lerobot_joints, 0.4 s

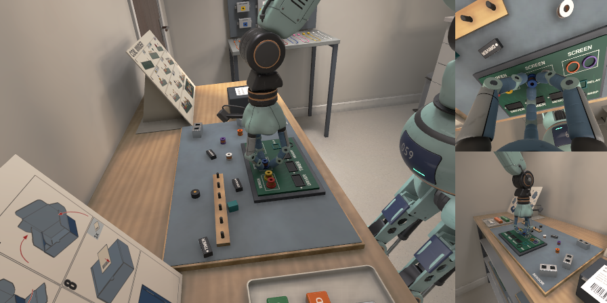R joints -5 31 105 -1 37 146, 476 48 45, 0 0 -100, -76 -65 0, 19, tips 0 -16 146, 16 9 145, -15 9 146. Torso joints 289. Base. Camera 567 591 417, -1 -85 -52, -99 7 -9
{"j1.pos": -5.5, "j2.pos": 31.1, "j3.pos": 104.7, "j4.pos": -0.9, "j5.pos": 37.4, "j6.pos": 145.7, "grip.pos": 13, "thumb_x.pos": 0.0, "thumb_y.pos": -15.9, "thumb_z.pos": 146.1, "index_x.pos": 15.9, "index_y.pos": 8.9, "index_z.pos": 145.2, "middle_x.pos": -15.1, "middle_y.pos": 9.3, "middle_z.pos": 146.0, "t1.pos": 289.5, "forward.pos": 0.0, "left.pos": 0.0, "turn_left.pos": 0.0}

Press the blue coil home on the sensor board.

{"j1.pos": -5.2, "j2.pos": 29.1, "j3.pos": 105.1, "j4.pos": -0.8, "j5.pos": 38.9, "j6.pos": 145.3, "grip.pos": 15, "thumb_x.pos": 0.0, "thumb_y.pos": -18.0, "thumb_z.pos": 146.1, "index_x.pos": 16.7, "index_y.pos": 9.1, "index_z.pos": 146.0, "middle_x.pos": -16.1, "middle_y.pos": 9.4, "middle_z.pos": 146.0, "t1.pos": 289.4, "forward.pos": -0.1, "left.pos": 0.0, "turn_left.pos": 0.0}
